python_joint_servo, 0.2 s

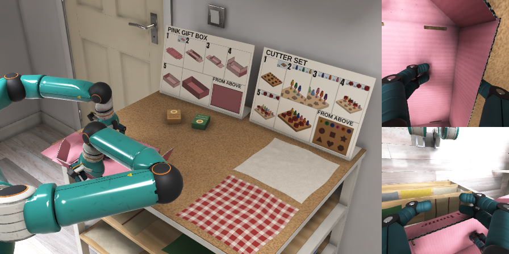R joints 109 66 -71 128 95 -71 -6, 396 -59 26, -2 30 -95, -4 95 30, 47, tips 0 -32 129, 12 31 131, -12 31 131. L joints 115 43 -73 83 -96 89 71, 593 51 21, 12 1 -99, 99 11 13, 64, tips 0 43 143, 12 -38 144, -12 -39 144. Torso joints 344. Base. Camera -197 -973 897, 65 55 -53, 64 -76 0
right.servo_j([1.898, 1.150, -1.246, 2.238, 1.651, -1.232, -0.101])
right.gripper.move(0.047)
right.move_thumb(0.000, -0.032, 0.129)
right.move_index(0.012, 0.031, 0.131)
right.move_middle(-0.012, 0.031, 0.131)
left.servo_j([2.002, 0.750, -1.278, 1.441, -1.676, 1.545, 1.244])
left.gripper.move(0.064)
left.move_thumb(0.000, 0.043, 0.143)
left.move_index(0.012, -0.038, 0.144)
left.move_middle(-0.012, -0.039, 0.144)
torso.move(0.344)
base.move(0.000, 0.000, 0.000)

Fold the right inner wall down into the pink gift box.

right.servo_j([1.900, 1.151, -1.245, 2.236, 1.653, -1.233, -0.103])
right.move_thumb(0.000, -0.032, 0.130)
right.move_middle(-0.012, 0.032, 0.131)
left.servo_j([1.992, 0.750, -1.290, 1.462, -1.698, 1.529, 1.269])
left.gripper.move(0.078)
left.move_thumb(0.000, 0.043, 0.142)
left.move_index(0.012, -0.053, 0.145)
left.move_middle(-0.012, -0.052, 0.145)
